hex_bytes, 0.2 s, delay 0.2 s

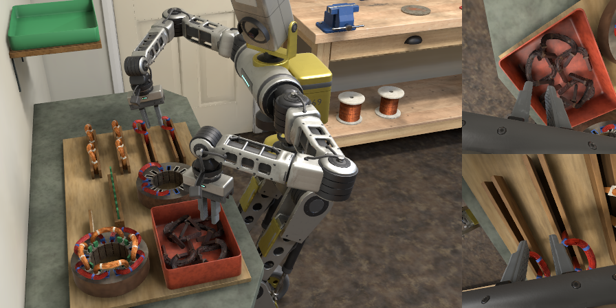R -264 911 1602, 19 98 1, -98 19 -7, 32. L -61 856 1047, 0 100 0, -87 0 49, 21. Base. Camera 1028, -1 54 84, 100 1 0

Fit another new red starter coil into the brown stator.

6FC7DB86E8077E875CB64800800800800800800CFD800800800
